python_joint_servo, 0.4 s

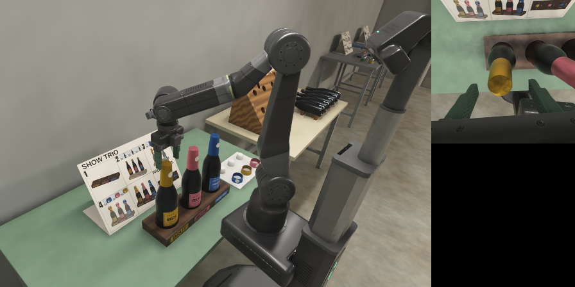R joints -47 14 99 0 67 36, 359 228 1054, -1 0 -100, 19 -98 0, 77. Torso joints 458. Base. Camera -273 687 1609, 57 -63 -52, -70 -71 9
arm.servo_j([-0.820, 0.252, 1.726, 0.007, 1.164, 0.627])
arm.gripper.move(0.077)
torso.move(0.458)
base.move(0.000, 0.000, 0.000)

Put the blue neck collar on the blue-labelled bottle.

arm.servo_j([-0.717, 0.115, 1.731, 0.035, 1.336, 0.675])
